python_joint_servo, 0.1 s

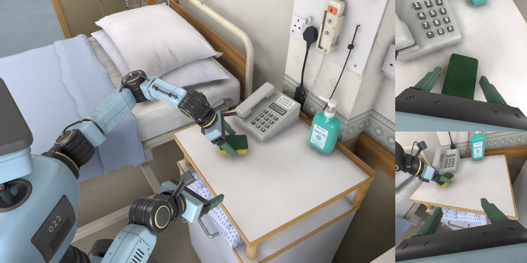R joints 103 10 -86 93 -98 39 25, 460 189 106, 32 80 -51, 93 -37 0, 90. L joints 114 81 -99 112 72 -77 -130, 476 454 28, 57 16 -81, 29 -96 2, 90. Torso joints 107. Camera 643 -300 812, -26 68 -69, 95 30 -6
right.servo_j([1.798, 0.182, -1.500, 1.624, -1.712, 0.680, 0.437])
right.gripper.move(0.090)
left.servo_j([1.991, 1.405, -1.732, 1.961, 1.265, -1.347, -2.275])
left.gripper.move(0.090)
torso.move(0.107)

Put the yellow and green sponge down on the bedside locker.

left.servo_j([1.987, 1.405, -1.733, 1.961, 1.262, -1.342, -2.274])
